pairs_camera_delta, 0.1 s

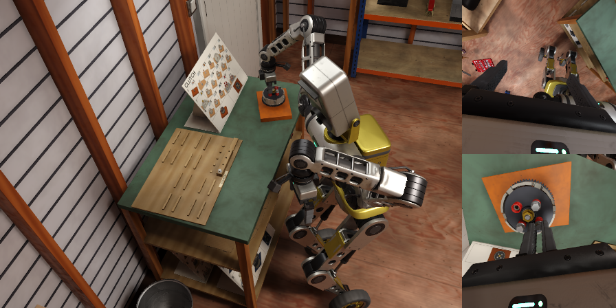R 183 -303 2111, 10 66 74, 14 73 -67, 11. L 198 138 1272, 10 66 75, -24 -71 66, 110. Base. Camera 1527, -10 -66 -75

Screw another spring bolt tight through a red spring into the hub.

R: position x=+0 y=-1 z=+1 rotation rx=+0.2 ry=-0.3 rz=+0.0 grip=-5 | L: position x=+0 y=+0 z=+0 | base forward=+0 left=+0 turn_left=+0.0
